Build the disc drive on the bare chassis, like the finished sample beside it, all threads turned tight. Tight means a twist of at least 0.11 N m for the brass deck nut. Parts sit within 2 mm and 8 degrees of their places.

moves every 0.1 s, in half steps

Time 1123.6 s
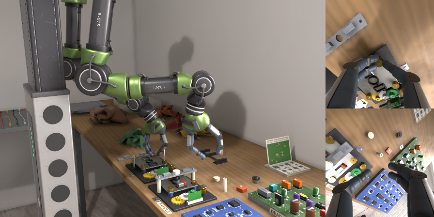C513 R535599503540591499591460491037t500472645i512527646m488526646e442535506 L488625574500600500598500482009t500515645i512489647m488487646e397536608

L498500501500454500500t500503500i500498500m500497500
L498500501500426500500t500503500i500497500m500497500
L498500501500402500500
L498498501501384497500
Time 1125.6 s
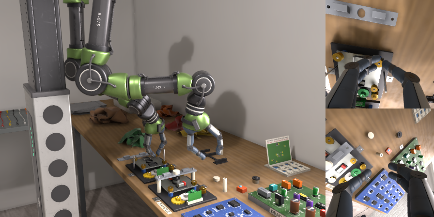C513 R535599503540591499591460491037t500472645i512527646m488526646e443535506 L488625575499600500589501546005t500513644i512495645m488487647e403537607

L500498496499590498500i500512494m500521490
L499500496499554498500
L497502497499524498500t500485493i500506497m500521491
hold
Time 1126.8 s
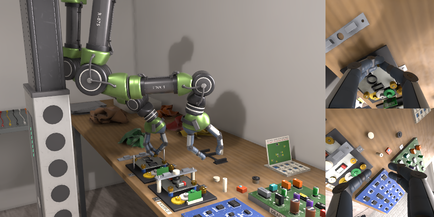C513 R535599503540591499591460491037t500472645i512527646m488526646e442535506 L488624575500600500599500486000t500507642i512501642m488487647e397536609

L497504497500510500500
Lm500520491
L497504497499500503500t500491496i500500499m500514494
L497504497499496503500t500504501i500488503m500502498
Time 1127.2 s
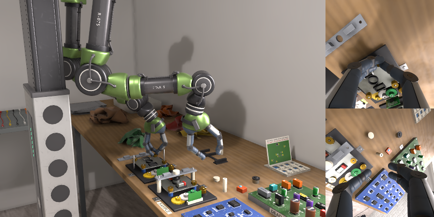C513 R535599503540591499591460491037t500472645i512527646m488526646e442535506 L488624575501600500598499482000t500507642i512501642m488487647e397536609

Lt500513504i500480505m500494500
Lt500515504i500478505m500493500
L497504497500498500500t500515504i500479505m500493501
Lt500506501i500480504m500494500
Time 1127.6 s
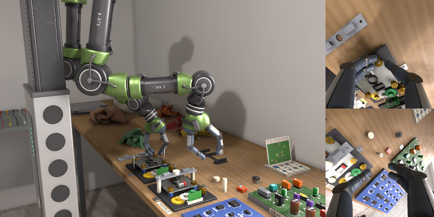C513 R535599503540591499591460491037t500472645i512527646m488526646e442535506 L488624574500600500599500483022t500521645i512483646m488481646e397536609

Lt500501500i500494501m500498500
Lt500498500i500502500m500501500
hold
Lt500500499m500501500
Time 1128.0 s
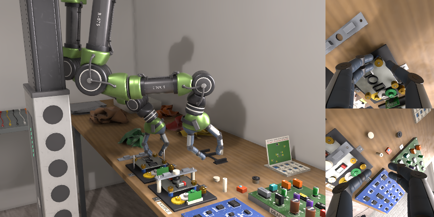C513 R535599503540591499591460491037t500472645i512527646m488526646e442535506 L488624574500600500599500483025t500521646i512478647m488480647e397536609

Lt500501500m500499500
Lm500499500
L497500499500496500500
L497500499501480502500
L497500499501450502500
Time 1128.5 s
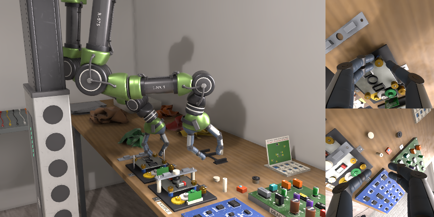C513 R535599503540591499591460491037t500472645i512527646m488526646e442535506 L488625574500600500599500487026t500522646i512479647m488479646e397536609

L498500501500422500500
L501500502499402498500
L501498502501390497500
L501498502501386497500
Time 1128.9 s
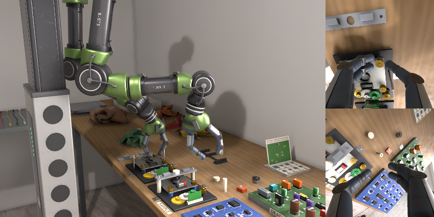C513 R535599503540591499591460491037t500472645i512527646m488526646e442535506 L487625575499600500594501535026t500522646i512479647m488479646e402537608

L500498500501384497500t500498499i500502499m500501500
L500498500502384499500t500491497i500508498m500506498
L500498500502398499500t500495500i500506500m500505500
Lt500497501
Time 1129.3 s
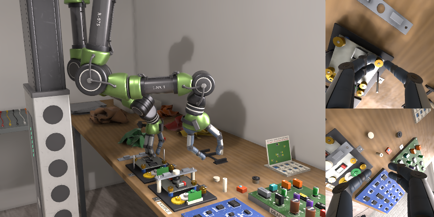C513 R535599503540591499591460491037t500472645i512527646m488526646e442535506 L488625575500600500554500584016t500517644i512484646m488483646e410538603

L498498501500472500500t500498502i500503501m500502501
L498498501500496500500t500496500i500505500m500504500
L498498501500516500500t500495500i500501500m500504500
L498500501500542500500t500500499i500500499m500505500
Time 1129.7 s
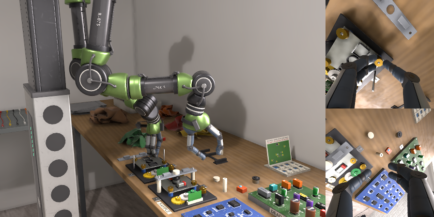C513 R535599503540591499591460491037t500472645i512527646m488526646e442535506 L488624575500600500545500589013t500515646i512485647m488486647e412538602

L498500501500566500500t500493497i500507497m500504498
L497500499500582500500t500485493i500515495m500510496
L498500501500588500500t500479490i500518493m500514494
L497498499500590500500t500478489i500517492m500515493
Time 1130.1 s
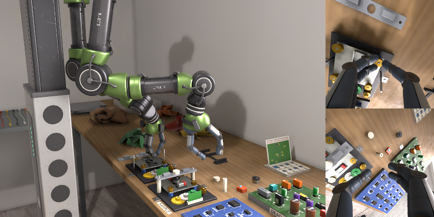C513 R535599503540592499591460491037t500472645i512527646m488526646e442535506 L488625574499600500577500564007t500513644i512488646m488489646e406537606

L497500499499590498500t500477488i500519491m500515492
L497500499499592498500t500479489m500515493
L496506501499580498500
L496506501500554500500
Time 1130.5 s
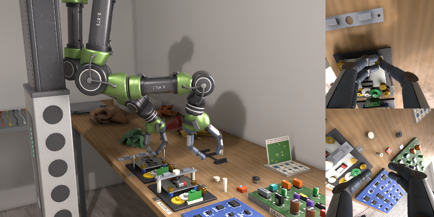C513 R535599503540591499591460491037t500472645i512527646m488526646e443535506 L488624574500600500598500519001t500508642i512488646m488492644e400537608

L497506503500528500500
hold
hold
hold
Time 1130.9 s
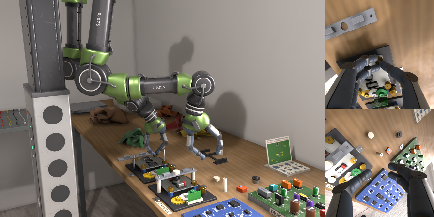C513 R535599503540591499591460491037t500472645i512527646m488526646e442535506 L488624574500600500600500507000t500508642i512488646m488493644e399537609

L497506503500514500500
L497506503500528500500
L497506503500538500500
L497506503500540500500
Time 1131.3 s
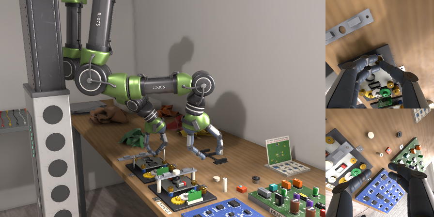C513 R535599503540591499591460491037t500472645i512527646m488526646e442535506 L488624574500600500600500496000t500507642i512487646m488495644e398537609

L497506503500530500500
L498506505500518500500
L498506505500510500500
Lt500484492m500508495
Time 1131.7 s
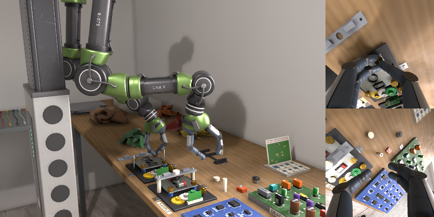C513 R535599502540591499591460491037t500472645i512527646m488526646e442535506 L488624573500600500598500483000t500507641i512487646m488495643e397536609

L498506505500502500500t500491496i500514494m500503498
L498506505500498500500t500504501i500502498m500493501
L498506505500496500500t500513504i500494500m500485503
Lt500516505i500493501m500484504
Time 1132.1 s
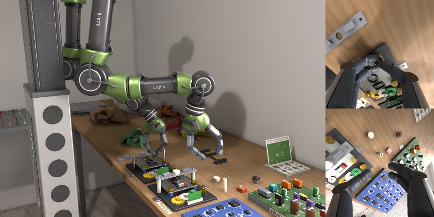C513 R535599502540591499591460491037t500472645i512527646m488526646e442535506 L488624573500600500599499483001t500508641i512485646m488494643e397536609

Lt500517505i500493501m500482504
Lt500507502
Lt500501500i500499500m500497500
Lm500501500
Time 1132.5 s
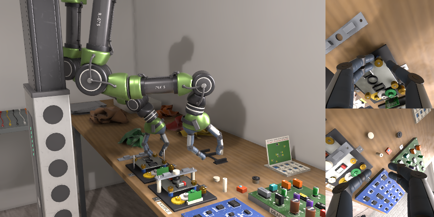C513 R535599503540591499591460491037t500472645i512527646m488526646e443535506 L488625574500600500599500484027t500523646i512479647m488478647e397536609

Lt500498499m500502500
hold
L499500498
L499500498
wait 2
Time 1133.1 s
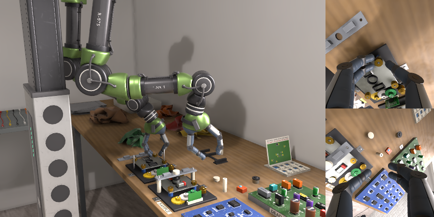C513 R535599503540591499591460491037t500472645i512527646m488526646e442535506 L488625574500600500599500484024t500521645i512480647m488480647e397536609

L497476499t500501500i500499500m500499500
L498454507500498500500
L503448546501484502500
L510458591501466504500
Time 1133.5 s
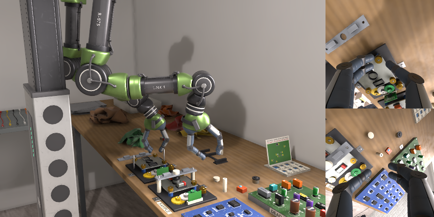C513 R535599503540591499591460491037t500472645i512527646m488526646e442535506 L488619576500600500599500486026t500522645i512479647m488479647e395536609

L513474626500454506500
L517486640500448506500
L515494647500446504500
L516496650501444504500
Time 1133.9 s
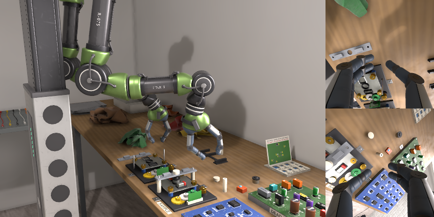C513 R535599503540591499591460491037t500472645i512527646m488526646e442535506 L491616597497600498599503513026t500522645i512479647m488479647e393536604

L518498654501442504500
L518498659502440506500
L519500662500440506500
L518502665500440506500
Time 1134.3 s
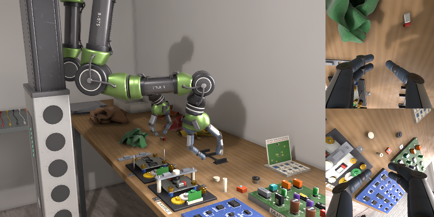C513 R535599503540591499591460491037t500472645i512527646m488526646e442535506 L493616623495600496589506545026t500522645i512479647m488479647e399537600

L517504657500442504500
L514508639500448504500
L509516593501466502500
L505524550501482502500
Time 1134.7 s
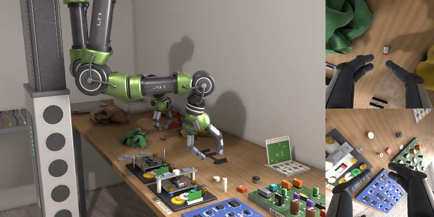C513 R535599503540591499591460491037t500472645i512527646m488526646e442535506 L496617645494600493572509569026t500522645i512479647m488479647e411538602

L500522517
hold
L498504501
hold
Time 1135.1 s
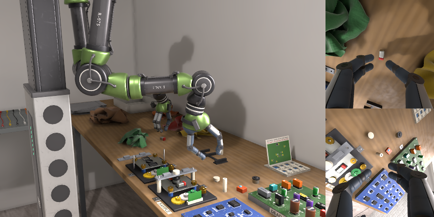C513 R535599503540591499591460491037t500472645i512527646m488526646e442535506 L496620648493600493570509571026t500522645i512479647m488479647e413538603

hold
hold
hold
L498500501
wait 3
L498516501
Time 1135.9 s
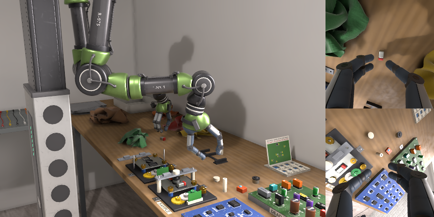C513 R535599503540591499591460491037t500472645i512527646m488526646e442535506 L496620648493600493570509571026t500522645i512479647m488479647e413538603

L497534503500502500500
L497544503
L497544503
L496536501
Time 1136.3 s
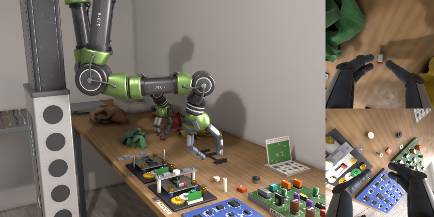C513 R535599503540591499591460491037t500472645i512527646m488526646e442535506 L496626649493600493571510570026t500522645i512479647m488479647e415538604

L496528500t500496500i500504500m500505500
L497516499i500505500
Lt500496500i500505500m500505500
Lt500496500i500505500m500506500
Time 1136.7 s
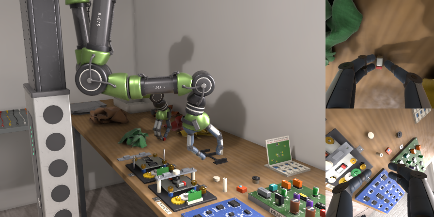C513 R535599503540591499591460491037t500472645i512527646m488526646e442535506 L496630649493600493571510570018t500518645i512483647m488483647e416538605

Lt500496500i500505500m500505500
Lt500496500i500505500m500506500
Lt500501500i500506500m500503500
Lt500497499i500503499m500503499
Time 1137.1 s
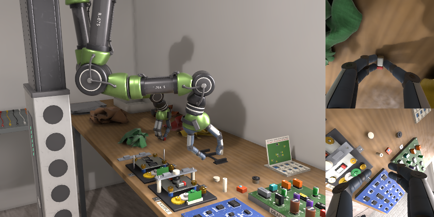C513 R535599503540591499591460491037t500472645i512527646m488526646e442535506 L496630649493600493571509570012t500516646i512487647m488487647e416537605

Lt500492497i500505497m500506497
Lt500486494i500507496m500509496
Li500508496m500509496
Lt500487495i500509497m500510496
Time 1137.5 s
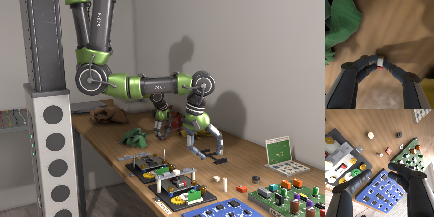C513 R535599503540591499591460491037t500472645i512527646m488526646e442535506 L496630649493600493571510570010t500515645i512487646m488488647e416538605

hold
Lt500488496
Li500510496
hold
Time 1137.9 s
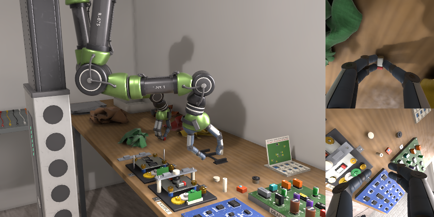C513 R535599503540591499591460491037t500472645i512527646m488526646e442535506 L496630649493600493571509570010t500514645i512487647m488488647e416538605

hold
L497478499
L499456496
L495432476500492500500
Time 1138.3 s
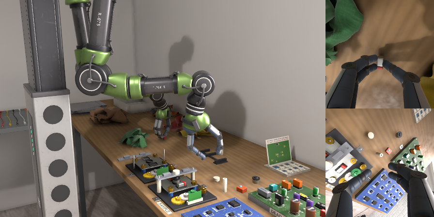C513 R535599503540591499591460491037t500472645i512527646m488526646e442535506 L496627648493600493571509570010t500515645i512487646m488488647e415538604

L492420447497480499500
L484428405494464500500
L481446370491452499500
L477468350491444499500
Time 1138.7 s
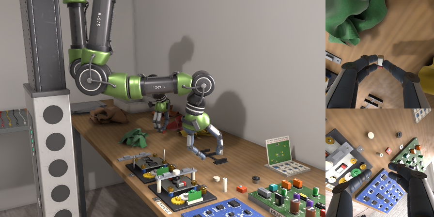C513 R535599503540591499591460491037t500472645i512527646m488526646e442535506 L494616635495599490558511580010t500514645i512487646m488488647e407538601

L477482344491440499500
L477490344490440497500
L478496345490440497500
L478500347490442497500
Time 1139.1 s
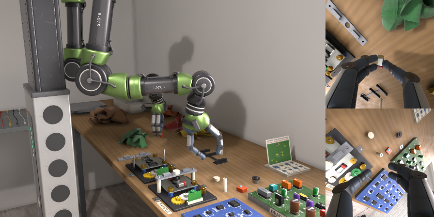C513 R535599503540591499591460491037t500472645i512527646m488526646e442535506 L491614610501599484529515595010t500514645i512487646m488488647e401537603

L478500345490442496500
L478500345490442496500
L476502342490442496500
L475504338490440496500
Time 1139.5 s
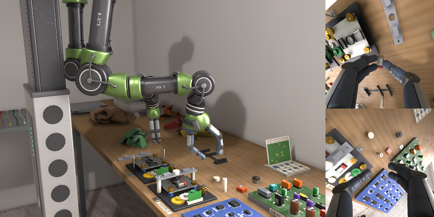C513 R535599503540591499591460491037t500472645i512527646m488526646e442535506 L489613584510598481497519598010t500514645i512487646m488488647e404537605

L474508336490440496500
L475518344491442493500
L477528361493448494500
L481534404495464498500
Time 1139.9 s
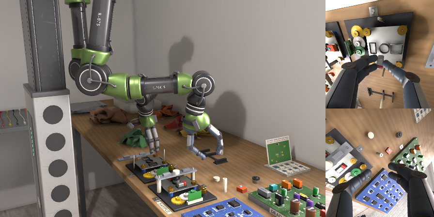C513 R535599503540591499591460491037t500472645i512527646m488526646e442535506 L486616559521596483467524591010t500514645i512487646m488488647e412538602

L490534448
L495528481
hold
hold
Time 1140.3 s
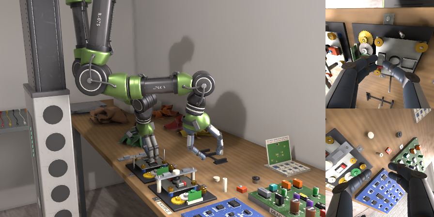C513 R535599503540591499591460491037t500472645i512527646m488526646e442535506 L485621552522596483459525588010t500514645i512487646m488488647e416537599

hold
hold
L497500499503498492500
L497502499507498484500
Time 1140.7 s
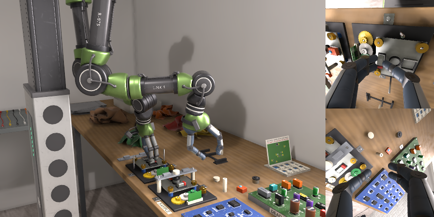C513 R535599503540591499591460491037t500472645i512527646m488526646e442535506 L485621552523596483459525588010t500514645i512487646m488488647e416537599

L496502500510498481500
L496500500511496479500
L496500500513496478500
L496500500511496479500
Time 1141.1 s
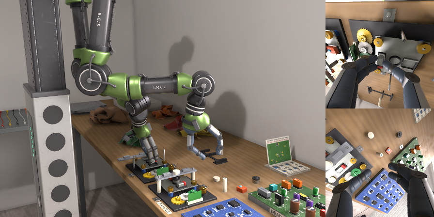C513 R535599503540591499591460491037t500472645i512527646m488526646e442535506 L485621552534594490460524588010t500514645i512487646m488488647e414538599

L497502499
L497502499503498492500
hold
L498500501502500499500
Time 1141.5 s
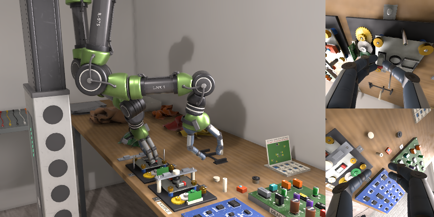C513 R535599503540591499591460491037t500472645i512527646m488526646e442535506 L485621552540591493460524589010t500514645i512487646m488488647e414538600

hold
hold
hold
hold
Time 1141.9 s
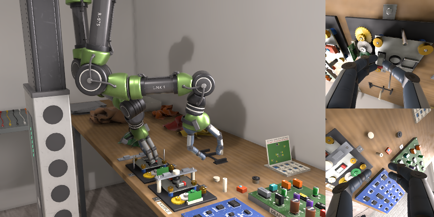C513 R535599503540591499591460491037t500472645i512527646m488526646e442535506 L485622552540592494461523589010t500514645i512487646m488488647e414538599

hold
hold
hold
hold
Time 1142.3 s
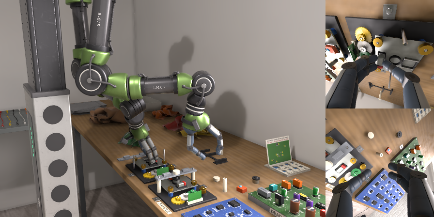C513 R535599503540591499591460491037t500472645i512527646m488526646e442535506 L485622552540592494461523589010t500514645i512487646m488488647e414538599

hold
hold
hold
hold
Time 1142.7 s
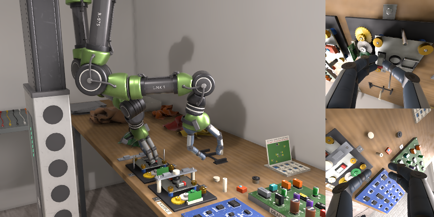C513 R535599503540591499591460491037t500472645i512527646m488526646e442535506 L485622552540592494461523589010t500514645i512487646m488488647e414538599

hold
hold
Li500508497m500504499
hold
L502500499498498501500
